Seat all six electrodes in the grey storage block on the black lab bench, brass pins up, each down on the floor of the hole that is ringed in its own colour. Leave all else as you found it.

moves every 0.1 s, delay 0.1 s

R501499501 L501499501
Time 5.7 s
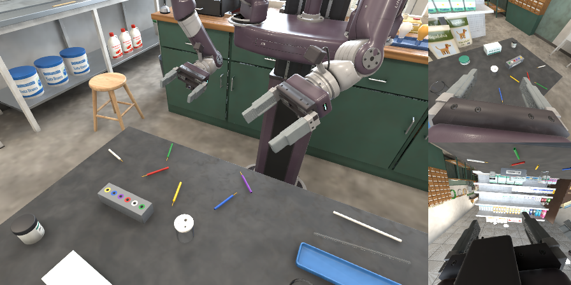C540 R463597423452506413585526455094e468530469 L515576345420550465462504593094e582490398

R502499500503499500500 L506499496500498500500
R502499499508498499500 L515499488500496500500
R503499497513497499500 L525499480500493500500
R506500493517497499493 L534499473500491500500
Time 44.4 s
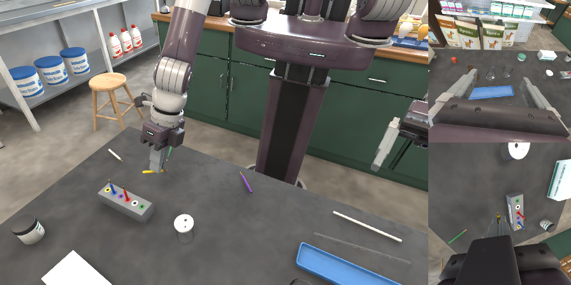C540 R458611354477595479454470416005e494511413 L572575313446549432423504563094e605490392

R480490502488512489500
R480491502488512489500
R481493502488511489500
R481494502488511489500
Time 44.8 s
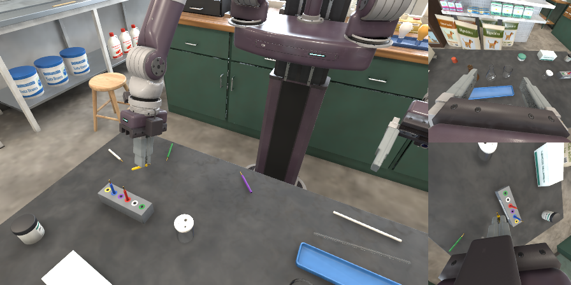C540 R449608355487593466436466431005e485509418 L572575313446549432423504563094e605490392

R481494501488511489500
R481495501489512489500e482506510
R481496501489512490500e483506509
R482497500488512490500e485510510 Le500500498
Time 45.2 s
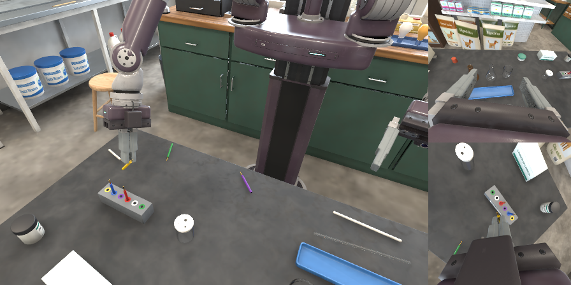C540 R441606355495588453421468448005e478510423 L572575313446549432423504563094e605490392

R483499500488511490500
R484499499488511490500
R485500499488511489500
R486501498488512489500
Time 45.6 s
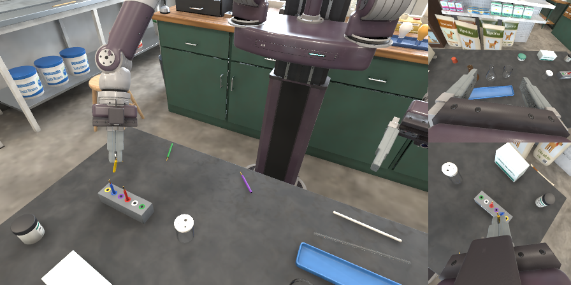C540 R434606354499580440409474467005e472515427 L572575313446549431423504563094e605490392

R488503498488512489500
R490504497488512490500
R491505497488512490500
R493507496488512490500
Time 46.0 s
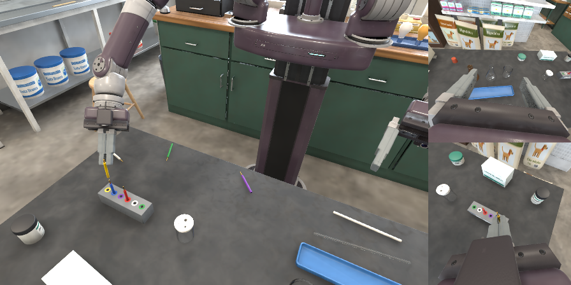C540 R429608353499569427402485487005e468522431 L571575313446549432423504563094e605490392

R495508495488511490500
R497507496490509491500
R499505497493507493500
R501502498496504497500
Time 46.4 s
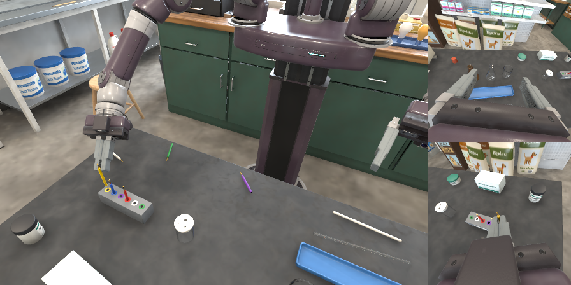C540 R426611351497557418400498503005e467531432 L571575313446549432423504563094e605490392

R502501500
hold
hold
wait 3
R502499500
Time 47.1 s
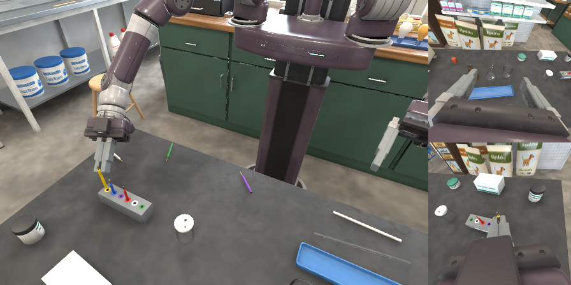C540 R426612350496555417400500505005e467533433 L571575313446549432423504563094e605490392

hold
hold
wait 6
R500502502
R500504503
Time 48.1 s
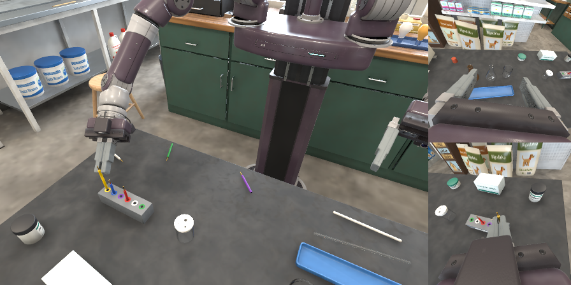C540 R427612350496555417400500505005e467533432 L571575313446549432423504563094e605490392

R500504503
R500503502
R501503501
R501503501
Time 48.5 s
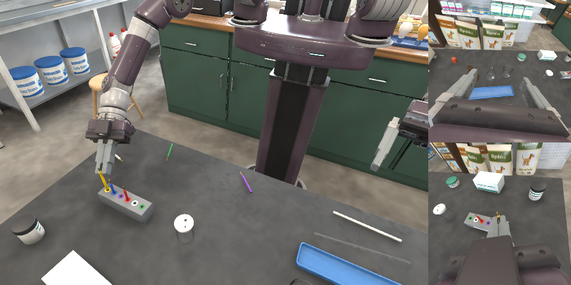C540 R426614351496555417400500505005e467535433 L571575313446549432423504563094e605490392

R501502501
R501502501
hold
hold
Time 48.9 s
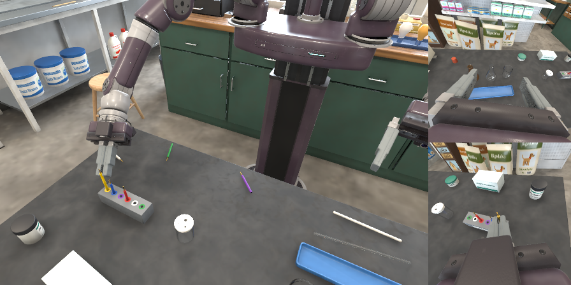C540 R427615351496555417400500505005e467536433 L571575313446549432423504563094e605490392

hold
R501502501
R501506501
R500509501
R500510501
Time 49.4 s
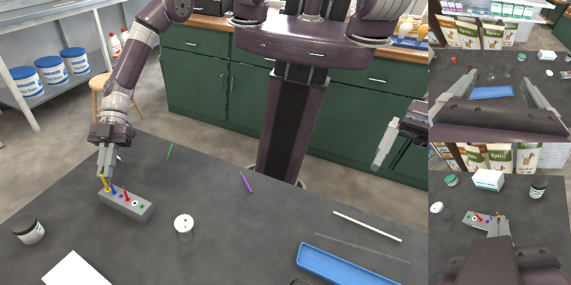C540 R427617351496555417400500505005e467538433 L572575313446549432423504563094e605490392

R501509501
R501506501
R501503501
R501501501
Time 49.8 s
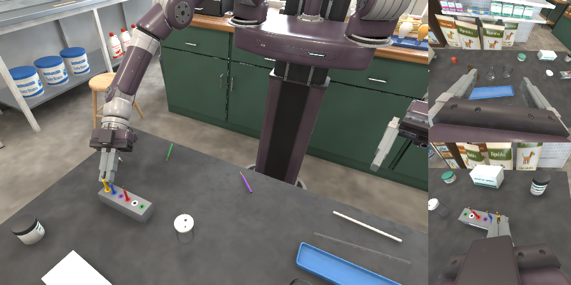C540 R427621351496555417400500505005e467542433 L571575313446549432423504563094e605490392

R501501501
R501500501500500500510
R501500501500500500507
hold
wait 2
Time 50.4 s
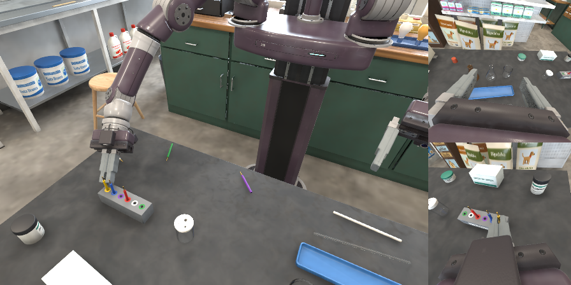C540 R427622351496555417400500505005e467542433 L572575313446549431423504563094e605490392

hold
hold
R500498501
hold
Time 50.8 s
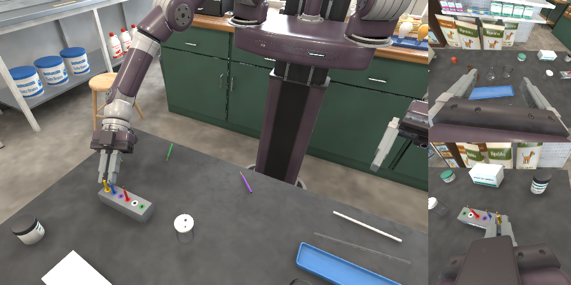C540 R427622351496555417400500505012e467543433 L571575313446549432423504563094e605490392

hold
hold
R503490512
R505481524502500499500
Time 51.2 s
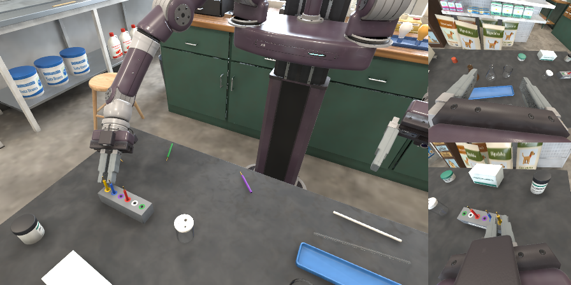C540 R427622351496555417400500505012e467543433 L571575313446549432423504563094e605490392

R508477532508500499500
R512479535515500499500
R516482534519500499500
R518487532520500498504
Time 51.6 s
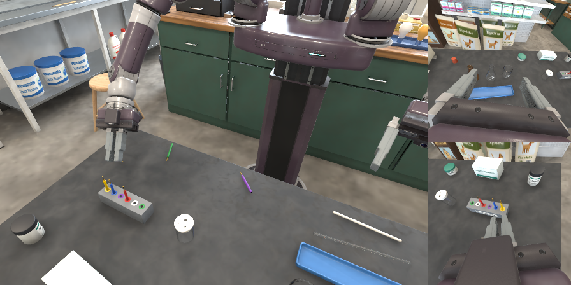C540 R430613365496566425400500506012e468526437 L572575313446549431423504563094e605490392

R520492530521500498500
R523496529521500498505
R524499527521500498500
R525502526521500498504
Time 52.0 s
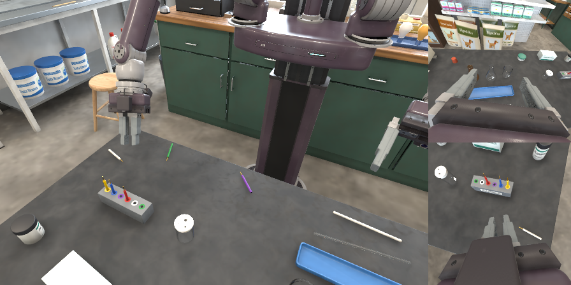C540 R439611377497585447400500507018e472509436 L571575313446549432423504563094e605490392

R524506524521500498500
R524509522520500498503
R523512519520500498500
R522514517521500498500
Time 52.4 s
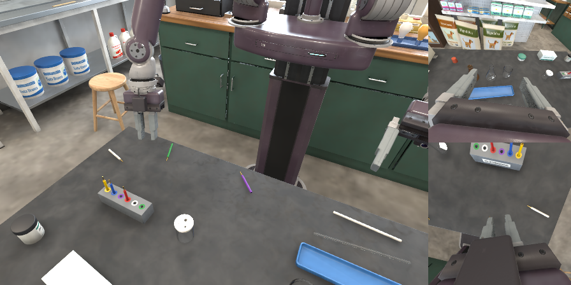C540 R448614386499596473400501507025e475501430 L572575313446549431423504563094e605490392

R520516515521501499500
R517517513520501499500
R513519511520500499500
R510519508520500499503
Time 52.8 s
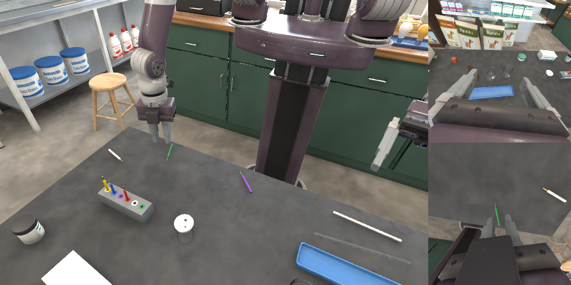C540 R456621391501600502400501509025e478505422 L572575313446549431423504563094e605490392

R506516505517500499500
R503510503512500500500
R502506502506500500500
R501503501502500500500
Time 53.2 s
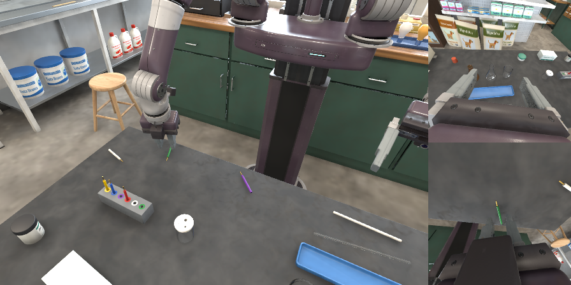C540 R458627393502597524400500509028e480516416 L572575313446549432423504563094e605490392

R501501501
hold
R500500501
hold
hold
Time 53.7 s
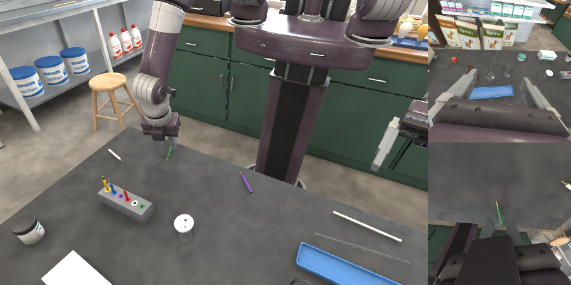C540 R458628393502597524400500509028e481518415 L572575313446549432423504563094e605490392

hold
R501499501
R501500501
R501506501
R500512501500500500486
R500515501
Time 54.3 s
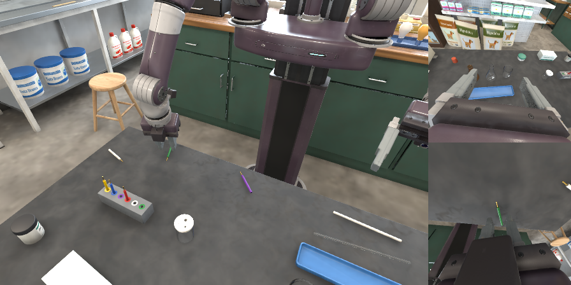C540 R458629393502597524400500509028e481519415 L572575313446549432423504563094e605490392

R500514501500499500494
R501508502500494500500
R500502501499488500500
R500499501499484500500
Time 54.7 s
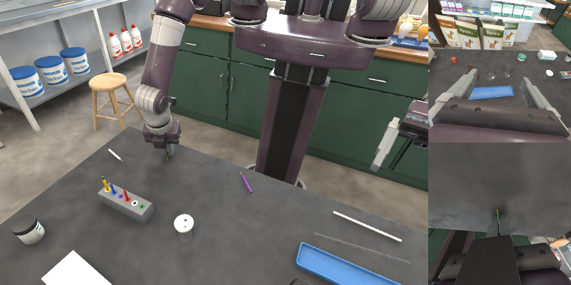C540 R458634393502597525400500506007e480524414 L571575313446549432423504563094e605490392

R500499501499483500500
R500499501500482500500
R499499501500482500500
R499499500500482500500
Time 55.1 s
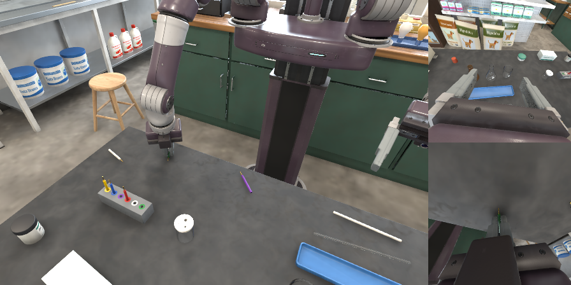C540 R458634393496597524402500481007e482523414 L572575313446549432423504563094e605490392

R500499501500482500500
R500499501500482500500
R499499501499482500497
R499499501499481500500
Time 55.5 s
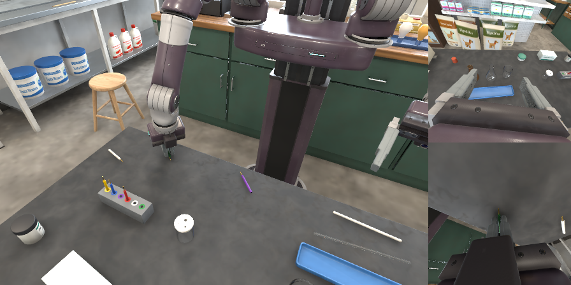C540 R458634393490597522410501456007e483521413 L572575313446549432423504563094e605490392

R500499501500481500504
R500500501500482500500
R500499500500482501500
R500499500500482501500
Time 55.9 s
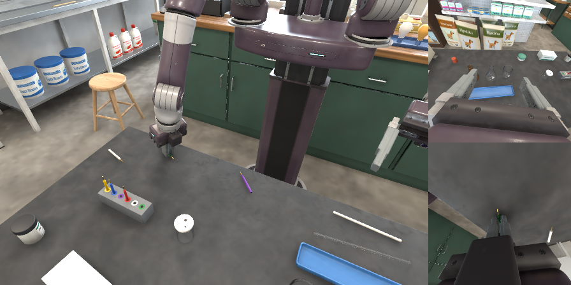C540 R457634393484597518426501433007e485519413 L572575313446549432423504563094e605490392

R500499501501483501503
R500499501504490505500
R501498501508496511500
R501497501510499515500
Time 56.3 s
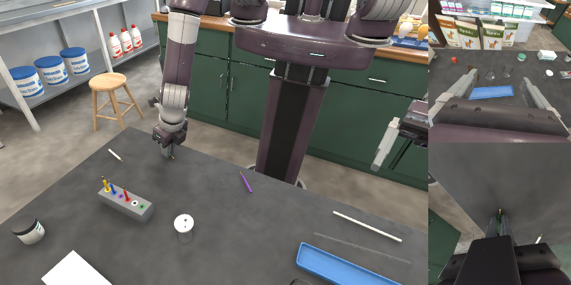C540 R457634393477596517442500418010e487519413 L572575313446549432423504563094e605490392

R501497500511500516500
R501498500511501516500
R501499500510500514500
R500499501506500509500
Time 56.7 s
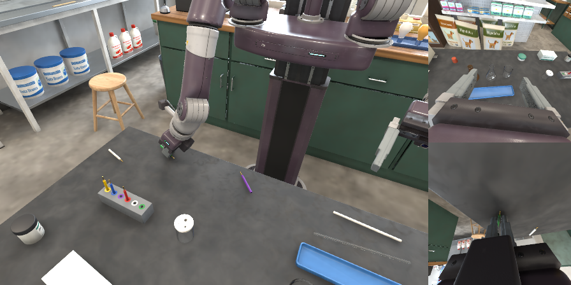C540 R458634392458585530442500418010e495525408 L572575313446549432423504563094e605490392

R500500501502500504500
hold
hold
hold
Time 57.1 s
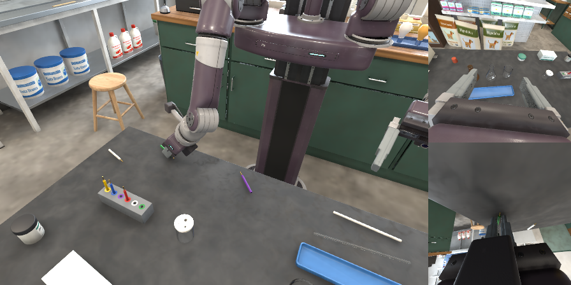C540 R458633392450580535442500418010e499529406 L572575313446549432423504563094e605490392

R500500502500500500489
hold
hold
hold
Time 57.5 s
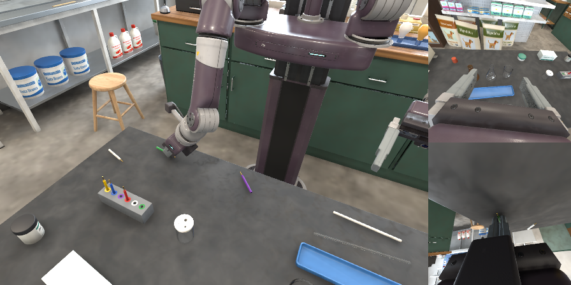C540 R458633392450579535443500418005e499529406 L572575313446549432423504563094e605490392

R500501501499500498500
R500501501497500495500
R500501501496500494500
hold
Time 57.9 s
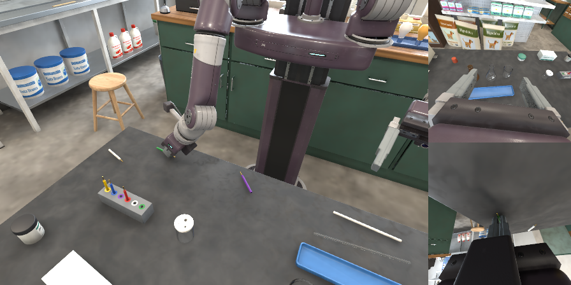C540 R458634392453582533443500418005e498528407 L572575313446549432423504563094e605490392

hold
hold
R500494502
R500487501499501499500
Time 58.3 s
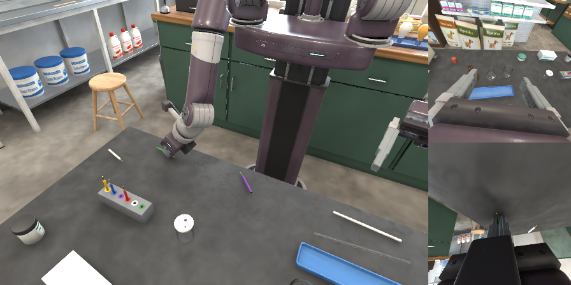C540 R458634392455583532443500418005e497527407 L572575313446549432423504563094e605490392

R499480499497502499500
R499478498495504499500
R500478496490507498500
R500479493486510497500
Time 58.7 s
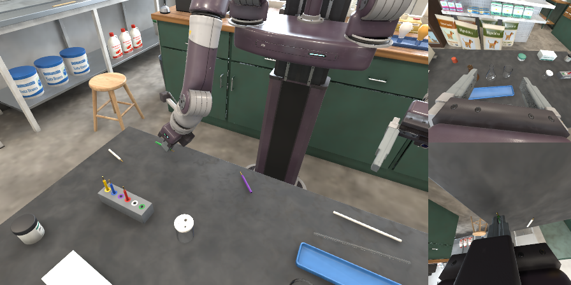C540 R458626391457586528439496421005e496519409 L572575313446549432423504563094e605490392

R499481490485511496500
R499483488485511495500
R499484487484510496500
R498484485484511496500
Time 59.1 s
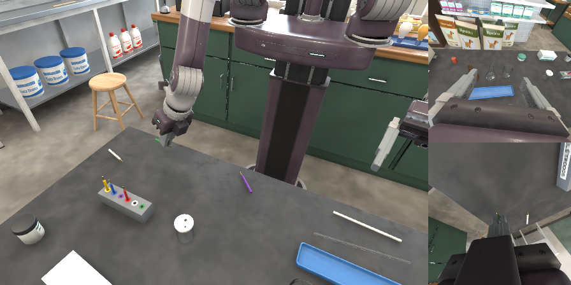C540 R458618386466593514427484433005e494509413 L572575313446549432423504563094e605490392

R499485483484511496500
R499486482484511496500
R499488480484511496500e494488504 Le500501500
R498489479484511496500
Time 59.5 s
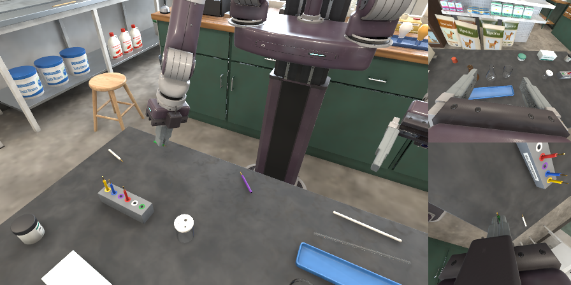C540 R457612379472596497417474451005e492502417 L572575313446549432423504563094e605490392

R498490478484510496500
R498492478483510496500
R498491477483511496500
R498493477484511496500
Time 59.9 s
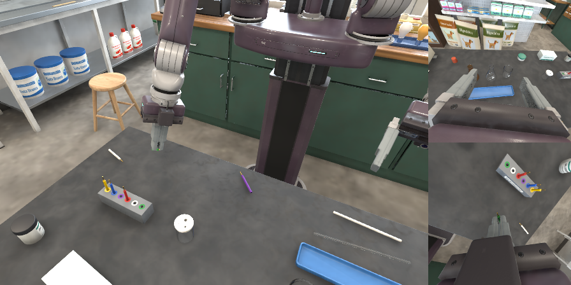C540 R456609369476595479409470471005e490499418 L572575313446549432423504563094e605490392

R498494477484511497500
R498496478484511497500
R498496477483510496500
R498498478483510496500
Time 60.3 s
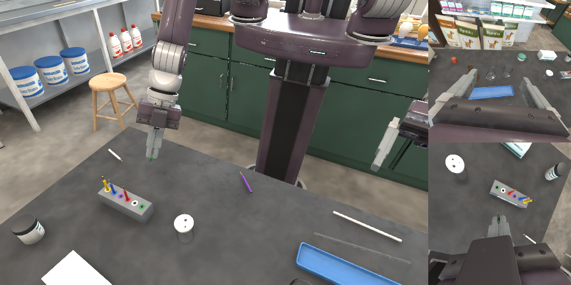C540 R455606359476589461404471493005e489500418 L572575313446549432423504563094e605490392

R497500479484511496500
R497500480484511497500
R498501481483511497500
R498503482483511497500
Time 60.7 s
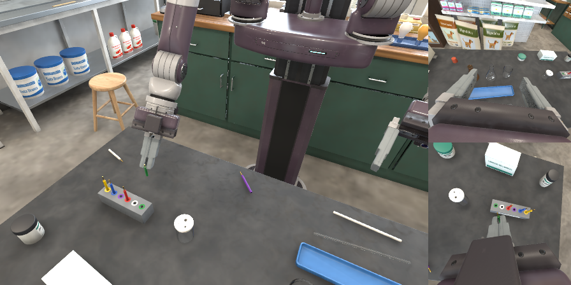C540 R454606349474579445403478514005e489505418 L572575313446549432423504563094e605490392

R497505483484511496500
R497506485484510496500
R497507486484510497500
R498508489484510497500
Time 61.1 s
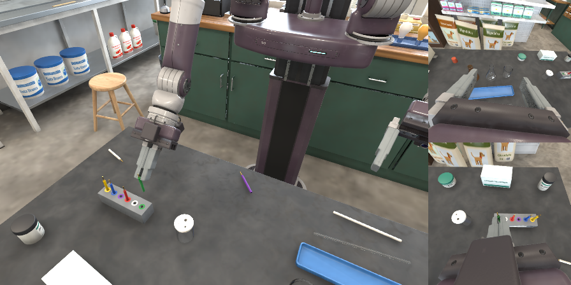C540 R453609342469567433406489533005e489512416 L572575313446549432423504563094e605490392

R498508493487509497500
R499507496490507498500
R500504499494504499500e505517506 Le500501498
R500500500
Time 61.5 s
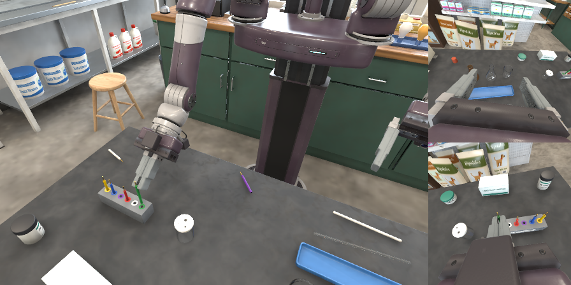C540 R452612338463556426411500545005e490520414 L572575313446549432423504563094e605490392

hold
R500498501
hold
hold
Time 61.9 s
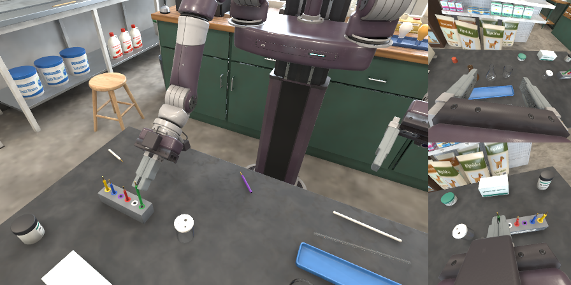C540 R452612338463555426411500545005e491523416 L572575313446549431423504563094e605490392

hold
R499500501
hold
R500499501
hold
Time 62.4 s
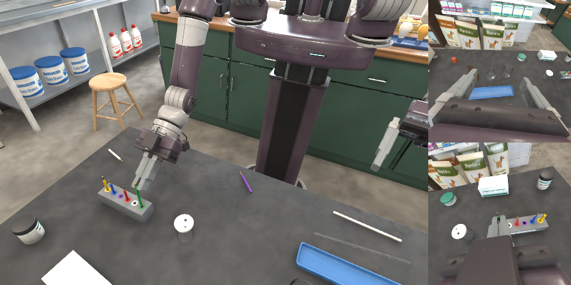C540 R451612338463555426411500545005e491523416 L572575313446549432423504563094e605490392

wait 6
R501501500
R501502499500500501500
R501503500
R501502501
